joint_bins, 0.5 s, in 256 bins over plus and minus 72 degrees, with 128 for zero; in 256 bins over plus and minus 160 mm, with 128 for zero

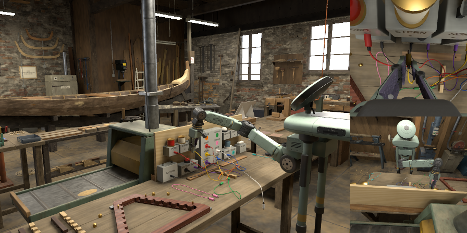R joints 8 114 -77 73 97 -103 66, 752 297 207, 24 1 -97, 3 -100 0, 13. Torso joints 588. Base. Camera -392 1554 698, 71 -68 -16, -70 -72 -2

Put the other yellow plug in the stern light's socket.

126 129 126 123 128 127 127 16 128 128 128 128
